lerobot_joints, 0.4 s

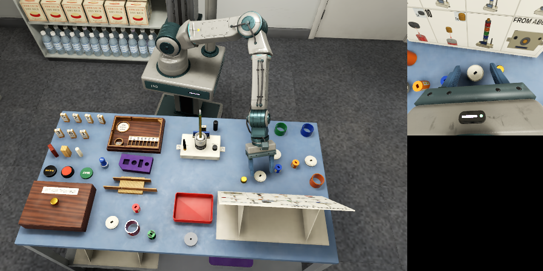R joints 89 -63 124 96 83 21 -29, 504 495 59, 56 24 -79, 40 -92 0, 69. Torso joints 469. Base. Camera 1119 402 1234, -52 -12 -84, -23 97 0
{"j1.pos": 89.2, "j2.pos": -63.4, "j3.pos": 123.8, "j4.pos": 96.2, "j5.pos": 83.1, "j6.pos": 21.1, "j7.pos": -29.4, "grip.pos": 63, "t1.pos": 469.1, "forward.pos": 0.0, "left.pos": 0.0, "turn_left.pos": 0.0}

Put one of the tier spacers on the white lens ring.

{"j1.pos": 89.7, "j2.pos": -64.7, "j3.pos": 125.1, "j4.pos": 95.9, "j5.pos": 85.0, "j6.pos": 19.9, "j7.pos": -30.1, "grip.pos": 63, "t1.pos": 469.0, "forward.pos": 0.1, "left.pos": 0.0, "turn_left.pos": 0.0}
